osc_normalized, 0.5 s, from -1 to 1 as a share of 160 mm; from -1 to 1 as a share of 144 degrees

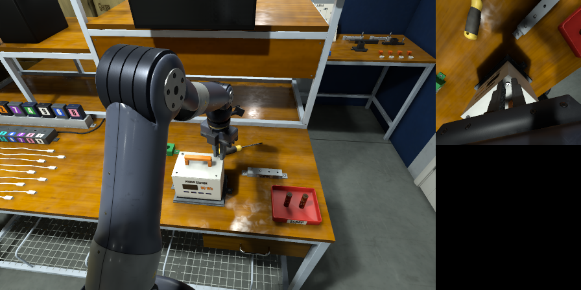R 540 -108 148, -2 0 -100, -45 -89 1, 15. Base. Camera -9 -187 710, 72 11 -68, 13 -99 -3

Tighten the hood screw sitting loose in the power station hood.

[-0.003, 0.000, 0.002, 0.000, 0.001, 0.002, 0.98, 0.000, 0.000, 0.000]
